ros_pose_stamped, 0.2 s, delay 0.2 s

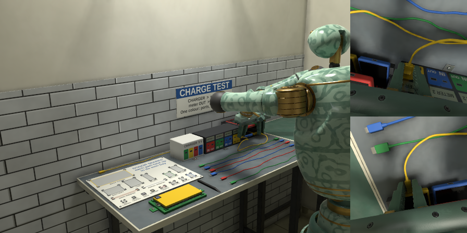R 586 -103 34, 0 0 -100, -14 99 0, 16. L 557 57 56, 26 0 -97, -14 99 -3, 20. Base. Camera -723 1162 604, 84 -47 -26, -49 -87 -3
right_pose: {position: {x: 0.5855, y: -0.1029, z: 0.0342}, orientation: {x: -0.068, y: 0.998, z: 0.000, w: 0.000}}
right_gripper: {position: 0.0157}
left_pose: {position: {x: 0.5572, y: 0.0571, z: 0.0560}, orientation: {x: -0.071, y: 0.989, z: -0.008, w: 0.131}}
left_gripper: {position: 0.0198}
base: {forward: 0.0000, left: 0.0000, turn_left: 0.000}

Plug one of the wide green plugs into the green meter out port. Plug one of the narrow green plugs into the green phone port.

right_pose: {position: {x: 0.5722, y: -0.1046, z: 0.0532}, orientation: {x: 0.015, y: 0.999, z: 0.000, w: 0.029}}
left_pose: {position: {x: 0.5546, y: 0.0573, z: 0.0603}, orientation: {x: -0.074, y: 0.989, z: -0.007, w: 0.130}}
base: {forward: -0.0001, left: -0.0001, turn_left: 0.000}
